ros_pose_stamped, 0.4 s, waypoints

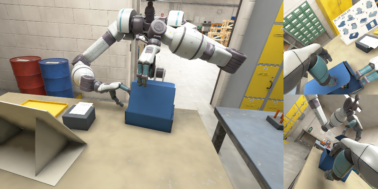R 580 5 66, -2 69 -73, -4 73 69, 65, tips 21 15 153, 30 101 154, 6 101 154. L 632 119 234, -1 -1 -100, -100 -4 1, 66, tips 21 -13 153, 30 -100 154, 6 -100 154. Base. Camera 1319 291 498, -87 -23 -44, -28 96 6
right_pose: {position: {x: 0.5797, y: 0.0048, z: 0.0661}, orientation: {x: 0.020, y: -0.929, z: -0.370, w: 0.002}}
right_gripper: {position: 0.0650}
right_thumb: {thumb_x: 0.0211, thumb_y: 0.0154, thumb_z: 0.1529}
right_index: {index_x: 0.0298, index_y: 0.1006, index_z: 0.1545}
right_middle: {middle_x: 0.0060, middle_y: 0.1011, middle_z: 0.1543}
left_pose: {position: {x: 0.6324, y: 0.1194, z: 0.2345}, orientation: {x: 0.720, y: -0.694, z: 0.000, w: 0.005}}
left_gripper: {position: 0.0662}
left_thumb: {thumb_x: 0.0214, thumb_y: -0.0134, thumb_z: 0.1533}
left_index: {index_x: 0.0303, index_y: -0.0997, index_z: 0.1545}
left_middle: {middle_x: 0.0056, middle_y: -0.1002, middle_z: 0.1542}
base: {forward: 0.0000, left: 0.0000, turn_left: 0.000}

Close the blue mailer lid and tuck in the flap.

right_pose: {position: {x: 0.5794, y: 0.0039, z: 0.0615}, orientation: {x: 0.019, y: -0.931, z: -0.363, w: 0.004}}
right_gripper: {position: 0.0504}
right_index: {index_x: 0.0297, index_y: 0.1005, index_z: 0.1545}
right_middle: {middle_x: 0.0061, middle_y: 0.0914, middle_z: 0.1525}
left_pose: {position: {x: 0.6297, y: 0.1185, z: 0.1794}, orientation: {x: 0.719, y: -0.694, z: -0.029, w: 0.033}}
left_gripper: {position: 0.0771}
left_thumb: {thumb_x: 0.0214, thumb_y: -0.0074, thumb_z: 0.1524}
left_index: {index_x: 0.0303, index_y: -0.1052, index_z: 0.1545}
left_middle: {middle_x: 0.0056, middle_y: -0.1054, middle_z: 0.1544}
base: {forward: -0.0001, left: 0.0001, turn_left: 0.000}
